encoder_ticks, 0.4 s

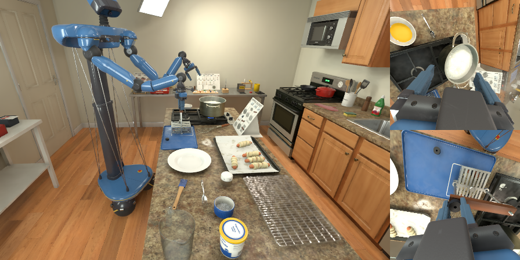R joints -17 49 59 0 -108 149, 664 -35 1138, 0 0 -100, -75 66 0, 26. L joints 23 36 110 0 -114 69, 606 439 1292, 49 21 -85, 87 -3 50, 94. Torso joints 843. Base. Camera 1213 -1338 1601, -29 86 -42, 94 33 2
1852,2606,2721,2046,817,3742,26,2310,2463,3297,2049,752,2829,94,843,0,0,2048

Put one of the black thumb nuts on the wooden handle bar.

1852,2608,2718,2046,818,3915,41,2310,2463,3296,2049,753,2828,94,843,0,0,2048
